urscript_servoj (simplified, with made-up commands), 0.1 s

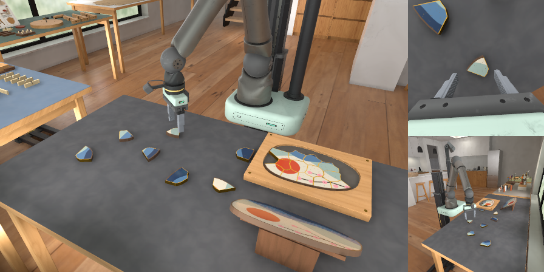R joints 1 19 -25 124 13 39 1, 411 -160 831, 0 0 -100, -59 -81 0, 76. Torso joints 413. Base. Camera 1115 303 1339, -74 -37 -56, -46 89 1
servoj([0.0181, 0.3361, -0.4429, 2.1645, 0.2250, 0.6833, 0.0148])
rq_move(80)
set_torso([0.413])
set_base([0.000, 0.000, 0.0000])

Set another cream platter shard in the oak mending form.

servoj([0.0225, 0.3454, -0.4447, 2.1643, 0.2337, 0.6732, 0.0220])
